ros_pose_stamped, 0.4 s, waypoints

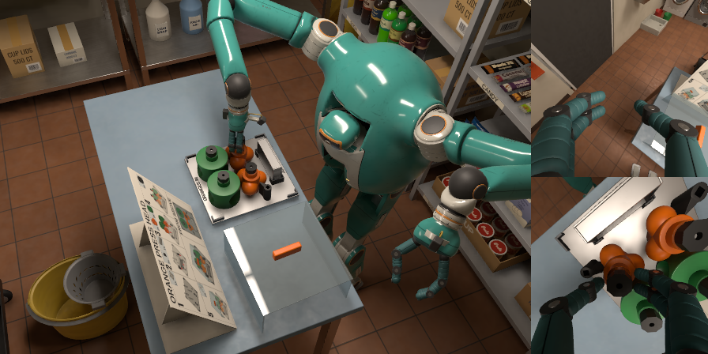R 359 -205 121, 0 -1 -100, 72 69 -1, 40, tips 0 -30 145, 12 28 146, -12 28 146. L 424 503 380, 65 20 -74, 31 -95 1, 39, tips 0 29 146, 12 -27 147, -12 -27 147. Base. Camera 984 696 1376, -39 -47 -79, -80 60 3
right_pose: {position: {x: 0.3588, y: -0.2052, z: 0.1209}, orientation: {x: 0.393, y: 0.920, z: -0.005, w: 0.001}}
right_gripper: {position: 0.0405}
right_thumb: {thumb_x: 0.0000, thumb_y: -0.0298, thumb_z: 0.1451}
right_index: {index_x: 0.0115, index_y: 0.0280, index_z: 0.1463}
right_middle: {middle_x: -0.0115, middle_y: 0.0276, middle_z: 0.1460}
left_pose: {position: {x: 0.4242, y: 0.5027, z: 0.3799}, orientation: {x: -0.920, y: -0.149, z: -0.359, w: 0.052}}
left_gripper: {position: 0.0394}
left_thumb: {thumb_x: 0.0000, thumb_y: 0.0290, thumb_z: 0.1456}
left_index: {index_x: 0.0115, index_y: -0.0274, index_z: 0.1468}
left_middle: {middle_x: -0.0115, middle_y: -0.0274, middle_z: 0.1468}
base: {forward: 0.0000, left: 0.0000, turn_left: 0.000}

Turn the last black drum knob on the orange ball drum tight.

right_pose: {position: {x: 0.3582, y: -0.2051, z: 0.1213}, orientation: {x: 0.408, y: 0.913, z: -0.005, w: 0.000}}
right_gripper: {position: 0.0265}
right_thumb: {thumb_x: 0.0000, thumb_y: -0.0212, thumb_z: 0.1452}
right_index: {index_x: 0.0115, index_y: 0.0226, index_z: 0.1463}
right_middle: {middle_x: -0.0115, middle_y: 0.0226, middle_z: 0.1460}
left_pose: {position: {x: 0.4251, y: 0.5024, z: 0.3787}, orientation: {x: -0.921, y: -0.145, z: -0.359, w: 0.051}}
left_gripper: {position: 0.0399}
left_thumb: {thumb_x: 0.0000, thumb_y: 0.0292, thumb_z: 0.1459}
left_index: {index_x: 0.0115, index_y: -0.0278, index_z: 0.1470}
left_middle: {middle_x: -0.0115, middle_y: -0.0278, middle_z: 0.1470}
base: {forward: 0.0002, left: -0.0004, turn_left: 0.000}
